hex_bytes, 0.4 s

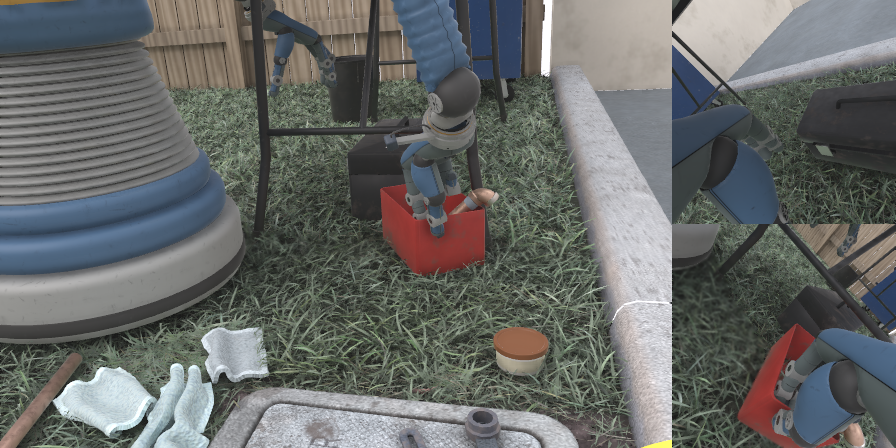R 158 447 1140, 14 99 3, -21 0 98, 0, tips 27 63 197, 42 87 200, 11 89 199, -18 65 99. L -114 249 1796, 0 100 0, -87 0 -49, 154, tips 26 17 196, 37 -167 198, 7 -168 200, -22 -169 194. Camera 561, -3 35 93, 100 8 0

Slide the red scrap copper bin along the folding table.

83B7507F3800800800FFF80080080080080080080080080080080D7D4801800800800800800000800800800800800800800800800800800800
